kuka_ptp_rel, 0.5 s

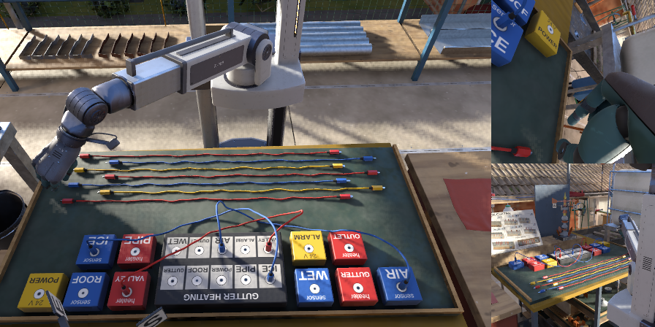R joints 40 103 141 -14 -60 -19, 584 -503 147, -19 -39 -90, 89 -46 1, 7, tips 15 29 122, 15 66 123, 6 36 86, -8 31 78, -18 32 70. Torso joints 575. Base. Camera 1139 -64 849, -64 4 -77, 6 100 0

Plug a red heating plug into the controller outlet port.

PTP_REL {A1 2.50, A2 -5.93, A3 -44.2, A4 1.52, A5 19.01, A6 -27.13}
GRIP(7.2)
